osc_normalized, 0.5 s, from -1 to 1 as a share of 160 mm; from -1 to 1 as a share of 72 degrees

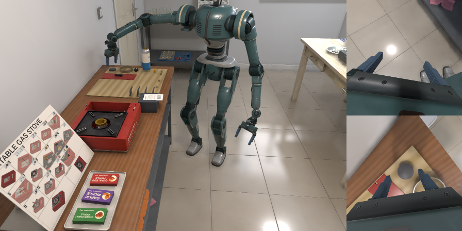R 358 -704 872, -1 -21 -98, -100 6 0, 72. L 224 370 468, 51 -17 -84, -35 -94 -2, 110. Base. Camera 1755 767 1618, -71 -46 -53, -54 84 -1

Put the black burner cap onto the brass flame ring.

[-0.008, -0.011, -0.246, 0.000, 0.000, -0.007, -0.31, 0.000, 0.000, 0.000, 0.000, 0.000, 0.000, -1.00, 0.000, 0.000, 0.000]
